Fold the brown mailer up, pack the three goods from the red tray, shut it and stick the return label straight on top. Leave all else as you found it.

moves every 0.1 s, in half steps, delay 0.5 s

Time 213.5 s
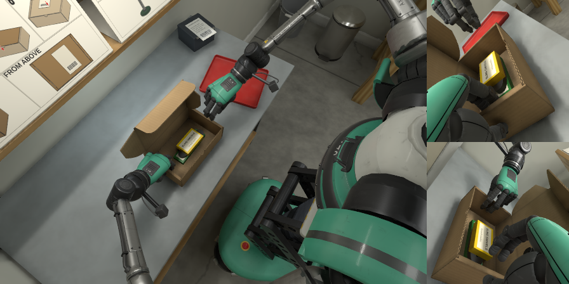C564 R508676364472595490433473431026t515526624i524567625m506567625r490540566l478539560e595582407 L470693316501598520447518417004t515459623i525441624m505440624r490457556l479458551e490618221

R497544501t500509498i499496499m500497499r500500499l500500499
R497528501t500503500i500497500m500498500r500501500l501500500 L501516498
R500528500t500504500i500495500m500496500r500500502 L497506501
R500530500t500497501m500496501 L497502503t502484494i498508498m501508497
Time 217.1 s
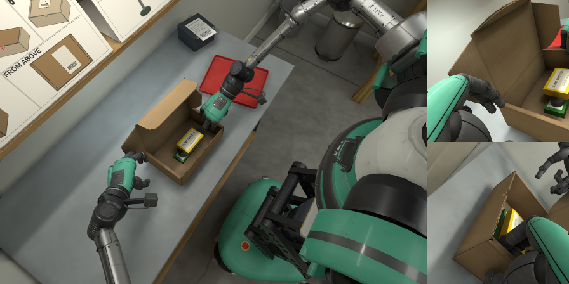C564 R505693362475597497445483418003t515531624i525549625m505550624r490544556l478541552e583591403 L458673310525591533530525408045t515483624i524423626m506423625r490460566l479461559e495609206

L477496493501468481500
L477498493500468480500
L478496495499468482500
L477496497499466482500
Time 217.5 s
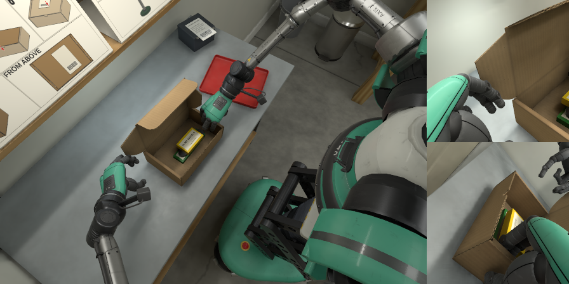C564 R505693362475597497445483418003t515531624i525549625m505550624r490544556l478541552e583591403 L453672308529587540554520418045t515483624i524423626m506423625r490460566l479461559e496606204

L477498497501466481500
L471500501508470482500e492486508
L459502509518476484500e489502515
L449502518525480487500e493528517
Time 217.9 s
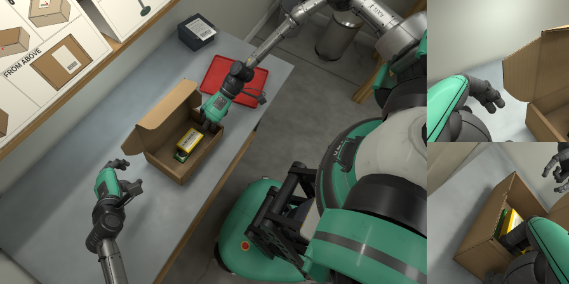C564 R505693362475597497445483418003t515531624i525549625m505550624r490544556l478541552e583591403 L449671306530583547574511434045t515483624i524423626m506423625r490460566l479461559e496604203

L447506523527480487500
L457506519524484490500
L476504510
hold
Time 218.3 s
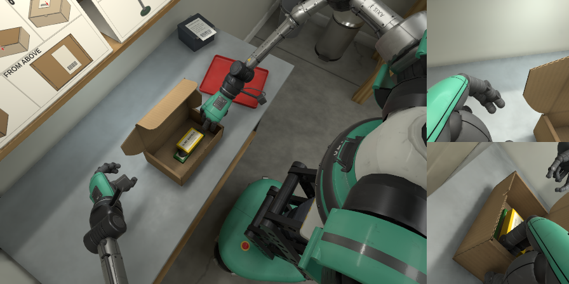C564 R505693362475597497445483418003t515531624i525549625m505550624r490544556l478541552e583591403 L445669306528578556588502453045t515483624i524423626m506423625r490460566l479461559e496601203

hold
hold
L477502514512492496500
L458504522523486492500
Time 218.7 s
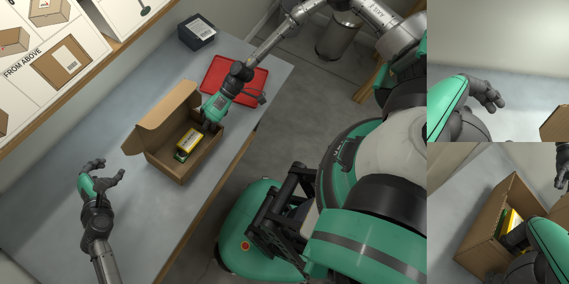C564 R505693362475597497445483418003t515531624i525549625m505550624r490544556l478541552e583591403 L435669310526564572594500465045t515483624i524423626m506423625r490460566l479461559e495608207

L467508517516488492500
hold
hold
L499502502
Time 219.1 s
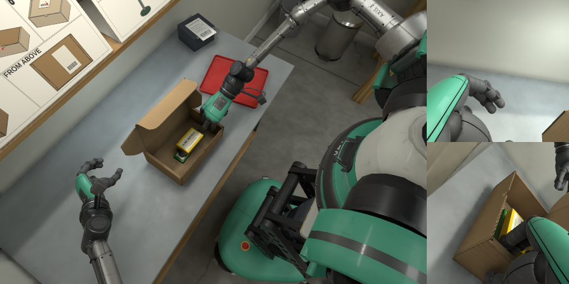C564 R505693362475597497445483418003t515531624i525549625m505550624r490544556l478541552e583591403 L434669311525562574594501467046t515483624i524423626m506423625r490460566l479461559e495609207

L498502506
L491502527
L487502551500502500500
L496502561
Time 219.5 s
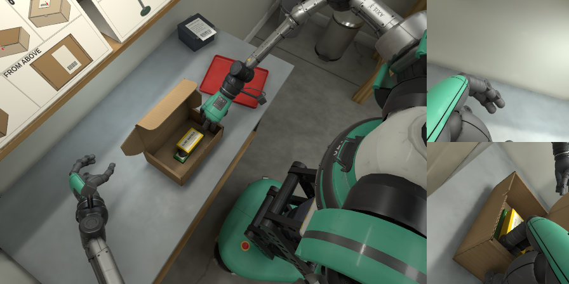C564 R505693362475597497445483418003t515531624i525549625m505550624r490544556l478541552e583591403 L428670314523553582596500473046t515483624i524423626m506423625r490460566l479461559e495616210

L509502556500502500500
L519502549
L526502541
L532502516500492500500
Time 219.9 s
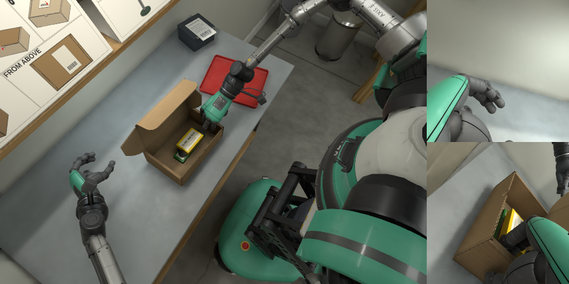C564 R505693362475597497445483418003t515531624i525549625m505550624r490544556l478541552e583591403 L428669317523553582596500473046t515483624i524423626m506423625r490460566l479461559e494616212

L539502490500484500500
L541502474500478500500
L541502469501474498500
L541506469499470497500
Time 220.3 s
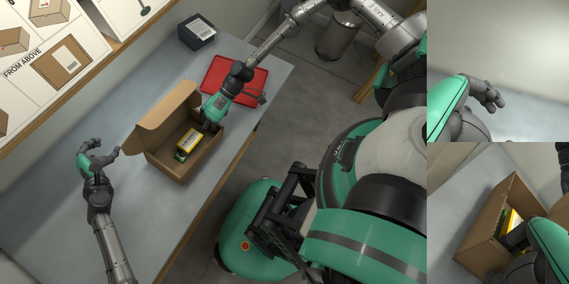C564 R505693362475597497445483418003t515531624i525549625m505550624r490544556l478541552e583591403 L430670328524553581596500472046t515483624i524423626m506423625r490460566l479461559e491617219

L540506476499468497500t501502500
L541506485498472499500
L541506491498478499500t500503500
L538504503498492499500
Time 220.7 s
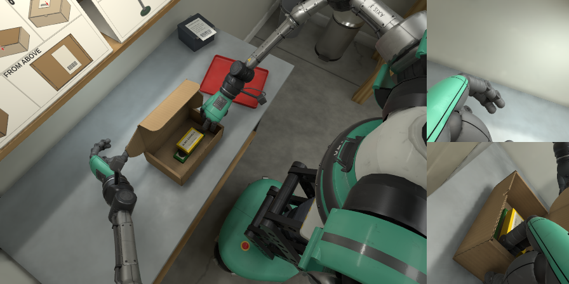C564 R505693362475597497445483418003t515531624i525549625m505550624r490544556l478541552e583591403 L438669326513552584599501484045t515483624i524423626m506423625r490460566l479461559e489605217

L533504514498508499500t499505500i500498500m500499500
L522506516496516498500t499506500
L514506514494520500500t499507500m500499500
L507506514493520501500t499508501
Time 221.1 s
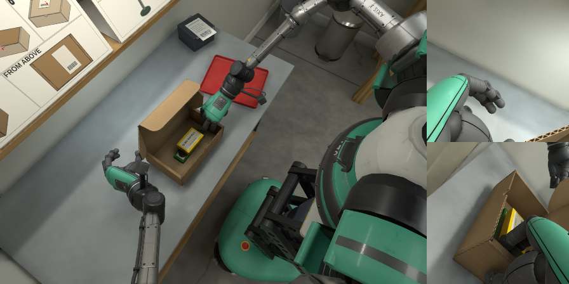C564 R505693362475597497445483418003t515531624i525549625m505550624r490544556l478541552e583591403 L446669320495552585600500506044t516482624i524423626m506423625r490460566l479461559e489599214

L508508516494520500500
L511508526496526500500t499508501
L511506535498532499500t500502500i500501500m500501500
L509508541498532499500
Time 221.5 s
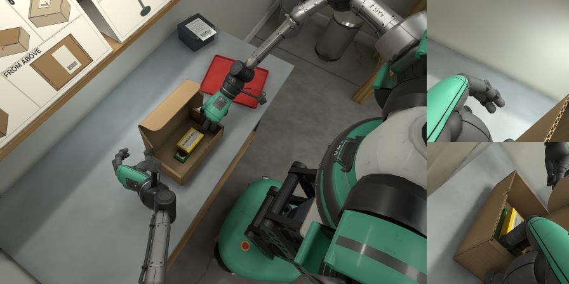C564 R505693362475597497445483418003t515531624i525549625m505550624r490544556l478541552e583591403 L452670322499554584600500502045t516482624i524422626m506422625r490460566l479461559e489599214

L506508542500532500500t501498500i500503500m500503500
L504508536500530500500t501496500m500502500
L502506527500524500500t502486498i499506499m500506498r500500498l500500498
L499504523500522500500t503476495i499512498m500511497r500500497
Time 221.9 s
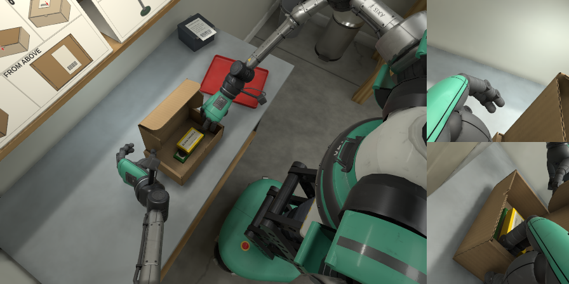C564 R505693362475597497445483419003t515531624i525549625m505550624r490544556l478541552e583592403 L455671326513557581599500484050t514487625i524421626m506421625r490460566l479461559e489598215

L498506521500522500500t502477495i499511498m500511497l500500497
L497506518500520500500t501490498i500504500m500504500r500500497
L496504516500518500500t500497500i500503500m500502501r500500497l500500498
L496502514500516500500l500499498
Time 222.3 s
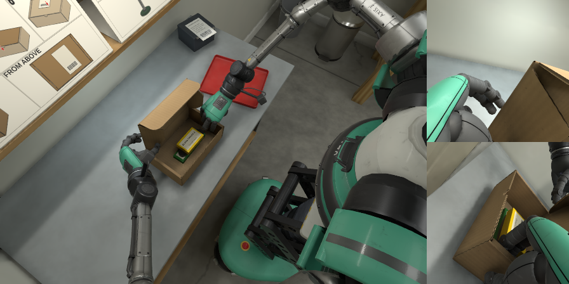C564 R505693362475597497445483419003t515531624i525549625m505550624r490544556l478541551e583592403 L458672333531557576592500462045t514484625i524424626m506424625r490460566l479461559e488603218

L499502513500514500500t500503501i500501500m500501501r500499499
L499502513t500501501i500500501m500501501l500499500
L500502511i500500501r500500501l500500501
L499502508500500500500t501497500i500502500m500502500
